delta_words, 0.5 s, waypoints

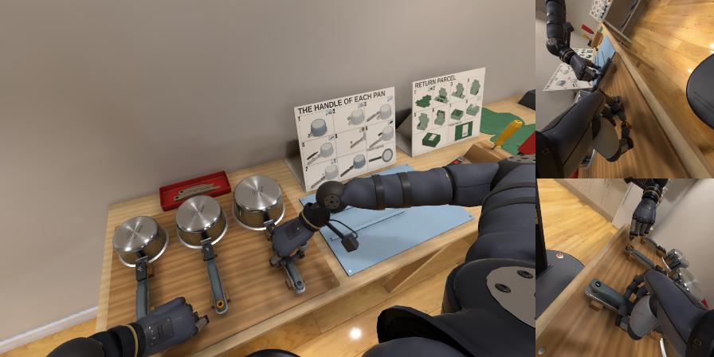R 52 576 253, 0 100 -7, -93 -2 -36, 5, tips 18 32 107, 18 60 108, 7 45 62, -10 43 56, -22 42 51. L -177 582 111, -6 95 31, -92 6 -38, 5, tips 16 -32 107, 18 -60 108, 7 -45 63, -10 -43 56, -22 -42 51. Base. Head -23 46. Camera 1403, 0 72 70, 100 0 0

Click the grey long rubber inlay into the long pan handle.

R left 2 down 3 away 4 tipaway 3 tipleft 2 close 5t501506496i502492495m500499501r500500500l501499501 L close 5t501495497i501506497m500500500r500500500l500500500 B500500499 E500500
